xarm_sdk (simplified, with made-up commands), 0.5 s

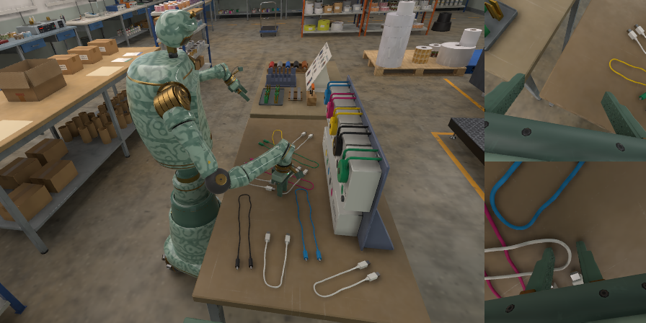R 438 -289 872, 0 -1 -100, -64 -77 1, 32. L 363 404 1037, 66 1 -75, 1 -100 0, 110. Base. Camera 227 -1158 1674, 4 81 -58, 99 -9 -5
right.set_servo_cartesian([438.5, -289.5, 872.3, 179.5, -0.3, -39.9])
right.set_gripper_position(248)
left.set_servo_cartesian([363.5, 403.9, 1037.5, -179.7, -41.0, 0.1])
left.set_gripper_position(850)
base.move(0.0, 0.0, 0.0)

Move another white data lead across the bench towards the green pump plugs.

right.set_servo_cartesian([439.0, -289.4, 873.0, 179.3, -0.2, -39.9])
right.set_gripper_position(32)
left.set_servo_cartesian([364.0, 403.5, 1037.5, -179.7, -41.0, 0.1])
base.move(0.0, 0.2, 0.0)
